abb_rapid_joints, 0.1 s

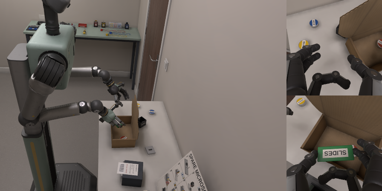R joints -30 -6 -25 123 13 -59 58, 396 -16 120, 54 31 -78, 52 -86 2, 81, tips 0 -48 146, 23 61 146, 0 51 147, -23 -22 97. L joints -22 13 1 126 -39 -57 115, 450 183 141, 60 -22 -77, -39 -92 -4, 65, tips 0 41 145, 23 -42 147, 0 -41 147, -23 22 97. Torso joints 941. Base. Camera 314 -1155 1158, 17 80 -58, 99 -12 12
T_ROB_R: MoveAbsJ [-29.9,-6.1,-24.6,123.1,13.3,-58.7,57.9], vmax, fine, tool0;
T_ROB_R: g_MoveTo 80.5;
T_ROB_R: Set_thumb [0.0,-47.6,145.9];
T_ROB_R: Set_index [23.0,60.9,146.2];
T_ROB_R: Set_middle [0.0,50.6,146.5];
T_ROB_R: Set_ring [-23.0,-21.6,97.2];
T_ROB_L: MoveAbsJ [-21.8,12.8,1.5,126.0,-39.0,-56.7,115.5], vmax, fine, tool0;
T_ROB_L: g_MoveTo 64.5;
T_ROB_L: Set_thumb [0.0,41.4,144.8];
T_ROB_L: Set_index [23.0,-41.5,146.7];
T_ROB_L: Set_middle [0.0,-40.8,146.6];
T_ROB_L: Set_ring [-23.0,21.7,97.5];
Set_torso [940.7];
Set_base [0.0,0.0,0.0];

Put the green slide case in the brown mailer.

T_ROB_R: MoveAbsJ [-29.2,-5.3,-25.4,122.6,13.4,-58.8,58.9], vmax, fine, tool0;
T_ROB_R: g_MoveTo 65.8;
T_ROB_R: Set_thumb [0.0,-35.1,145.9];
T_ROB_R: Set_index [23.0,60.8,146.2];
T_ROB_R: Set_middle [0.0,32.6,146.0];
T_ROB_R: Set_ring [-23.0,-21.5,97.1];
T_ROB_L: MoveAbsJ [-18.2,13.7,5.5,121.9,-40.6,-54.8,117.7], vmax, fine, tool0;
T_ROB_L: g_MoveTo 64.1;
T_ROB_L: Set_thumb [0.0,41.0,144.7];
T_ROB_L: Set_index [23.0,-41.2,146.7];
T_ROB_L: Set_middle [0.0,-40.6,146.3];
T_ROB_L: Set_ring [-23.0,21.4,97.0];
Set_base [-0.1,0.1,0.0];
